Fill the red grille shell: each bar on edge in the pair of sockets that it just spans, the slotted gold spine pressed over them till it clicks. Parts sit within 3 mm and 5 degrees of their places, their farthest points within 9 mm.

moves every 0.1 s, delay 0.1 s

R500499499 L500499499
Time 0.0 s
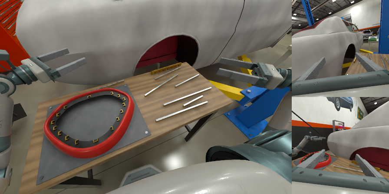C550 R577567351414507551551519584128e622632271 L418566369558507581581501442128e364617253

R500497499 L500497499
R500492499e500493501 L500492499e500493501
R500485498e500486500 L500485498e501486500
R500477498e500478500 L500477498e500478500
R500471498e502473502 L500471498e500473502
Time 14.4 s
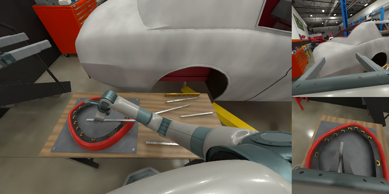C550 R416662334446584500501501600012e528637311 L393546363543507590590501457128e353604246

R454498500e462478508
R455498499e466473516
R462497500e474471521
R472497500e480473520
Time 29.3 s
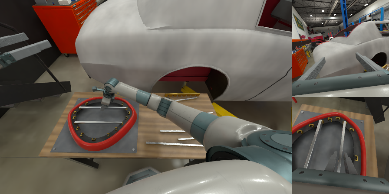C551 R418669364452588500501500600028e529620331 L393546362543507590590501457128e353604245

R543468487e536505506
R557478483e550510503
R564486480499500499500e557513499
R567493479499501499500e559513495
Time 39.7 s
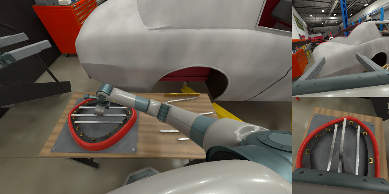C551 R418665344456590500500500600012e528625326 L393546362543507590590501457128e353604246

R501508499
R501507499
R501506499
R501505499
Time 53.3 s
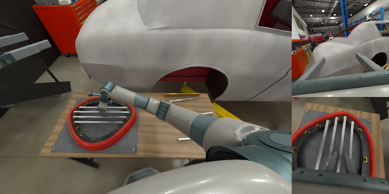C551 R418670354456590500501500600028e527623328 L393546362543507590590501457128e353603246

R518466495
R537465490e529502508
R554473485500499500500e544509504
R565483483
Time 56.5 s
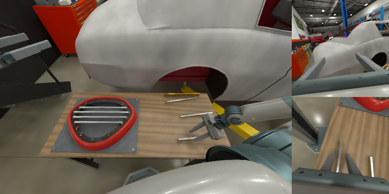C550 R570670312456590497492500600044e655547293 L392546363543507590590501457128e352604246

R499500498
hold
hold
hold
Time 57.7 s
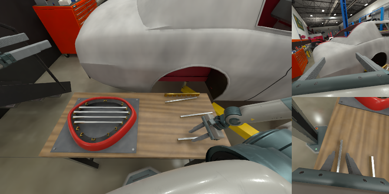C550 R570671312456590497492500600044e655548293 L392546363543507590590501457128e352604246

R500524499
R501524499
R500520499500500500500
R500514499
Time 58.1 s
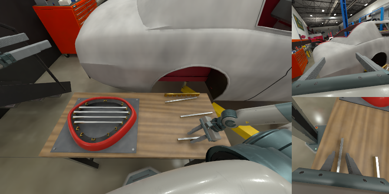C550 R570678312456590496491500600044e655557291 L392546363543507590590501457128e352604246

R500507499
R500503499
hold
R500499499500500500460
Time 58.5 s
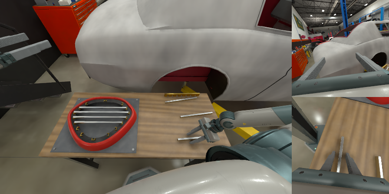C550 R570681312456590496491500600044e656561290 L392546363543507590590501457128e352604246

R500499499500500500460
R500499499500500500460
hold
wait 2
R500486499
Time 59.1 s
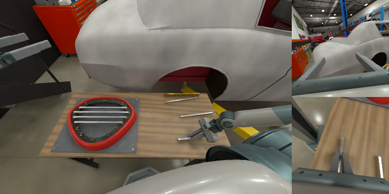C550 R570681312456590496492500600011e656561290 L392546363543507590590501457128e352604246

R499472499
R495455501
R487446504
R472447510
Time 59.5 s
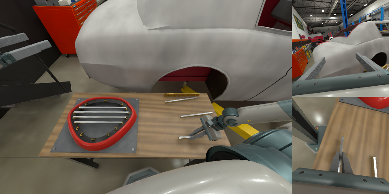C550 R569669312456590496492500600011e655549293 L392546363543507590590501457128e352604246

R458456515500501500500
R448470519
R443482522
R440491522500501501500
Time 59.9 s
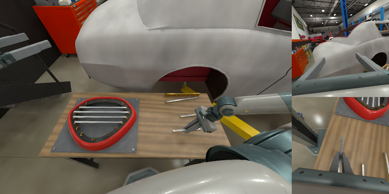C550 R554658319457590496492501600011e655562292 L393546363543507590590501457128e352604246

R437495521
R434497518501502500500
R432499514501502500500
R431499509
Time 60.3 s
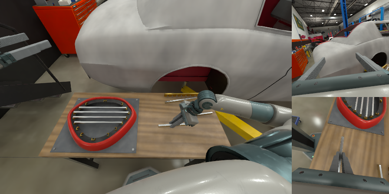C550 R532657325456590497494500600011e640600296 L392546363542507590590501457128e352604246

R431499504
R432498501500501500500
R432498499
R432499497500502500500
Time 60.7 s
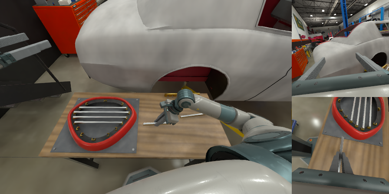C550 R512657326456590497495501600011e623616304 L393546363542507590590501457128e352604246

R432499495
R432499493501502501500
R432498491
R433498490
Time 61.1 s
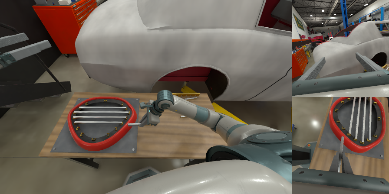C550 R486657325456590498497500600011e591631314 L393546363542507590590501457128e353604246

R433498489500501501500
R433498489
R433499489500502500500
R433499489
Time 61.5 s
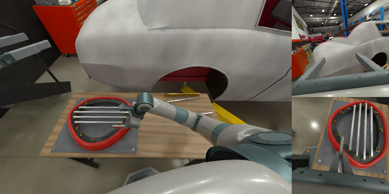C550 R462657321456590499498501600011e567636317 L393546363542507590590501457128e353604246

R434498489
R434498489501501501500e434501496
R434498489e438494500
R434501489501502501500e443487505
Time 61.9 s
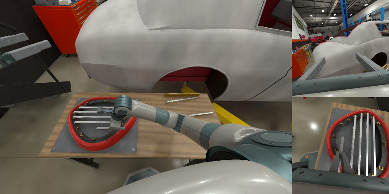C550 R443657318457590499499500600011e549636317 L393546363542507590590501457128e353604246

R436504490e446485505
R447510491500501501500
R460515493
R477513496
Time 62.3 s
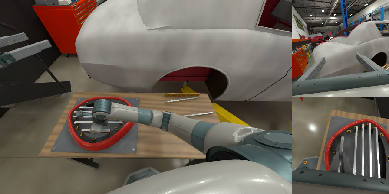C550 R420660315457590500501500600011e528632317 L393546363542507590590501457128e353603246

R490508498
hold
hold
hold
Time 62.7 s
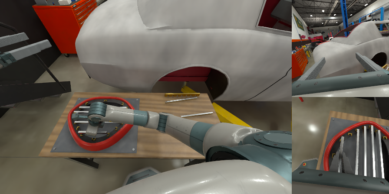C550 R417662314456590500501500600011e526632316 L393546363543507590590501457128e353603246

hold
hold
hold
R503498499
hold
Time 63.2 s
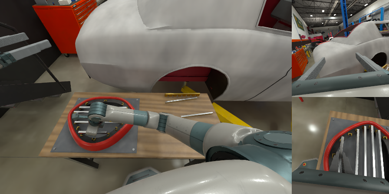C550 R417662314456590500501500600011e526632316 L393546363543507590590501457128e353603246

hold
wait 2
R502503500
R502507500
R502511500
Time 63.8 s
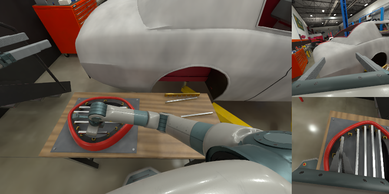C550 R418662314456590500501500600011e527633316 L393546363543507590590501457128e353603246

R501511499
R501510499
R501508499
R501507499
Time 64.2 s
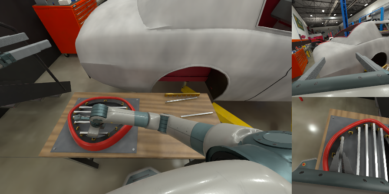C550 R418666314456590500501500600011e528634315 L393546363543507590590501457128e353603246

R501506499
R501505499
R501504499
R502502500
